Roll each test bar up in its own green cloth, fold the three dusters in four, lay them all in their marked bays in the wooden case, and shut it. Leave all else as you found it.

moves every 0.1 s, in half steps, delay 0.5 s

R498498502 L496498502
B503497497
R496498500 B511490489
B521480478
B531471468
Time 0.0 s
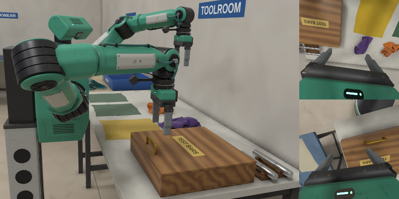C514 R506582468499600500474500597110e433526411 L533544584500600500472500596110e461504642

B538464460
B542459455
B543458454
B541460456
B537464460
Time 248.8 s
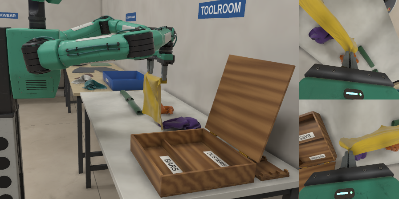C514 R514568599499600500475499597002e485518510 L498568653500600500414500551003e424502711

R457536486 L455534490
R453538486e499512484 L451538488e491508513
R451538486 L449538489e491506511
R453536486 L451536490
R455536486 L453534490
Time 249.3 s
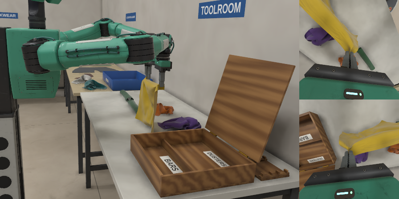C514 R510575598500600501475499597002e485522508 L494576651500600500414500551003e425505712

R459534488 L457532490
R459534488 L457534492
R459532488 L457534492
R461530487 L457532490
R461532487 L459530492
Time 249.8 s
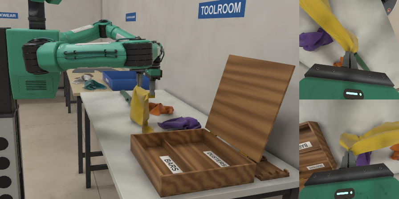C514 R498586595500600501475499597002e484526503 L482586648500600500414500551003e422507716

R461532487e500510496 L459530492
R461530489 L459530492
R461530489 L459530492
R463532487 L459532492
R463530489 L461528491
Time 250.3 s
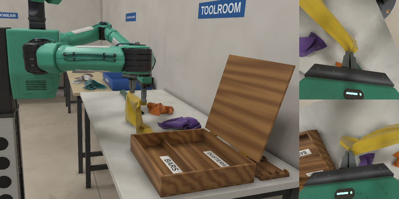C514 R489595592500600501475499597002e484531500 L472596646500600500414500551003e421511718

R463530489 L461530491
R461530487 L461530491
R465528489 L463526493
R471522491 L467522495
R481512494 L480512496
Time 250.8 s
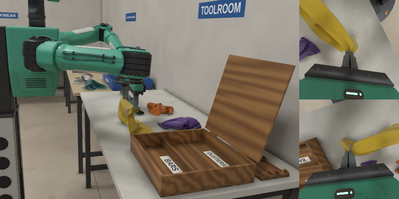C514 R479603590500600501475499597002e483534498 L463604643500600500414500551003e421513719

L490502499500500500500
hold
L496498500
hold
R496496496 L494496499
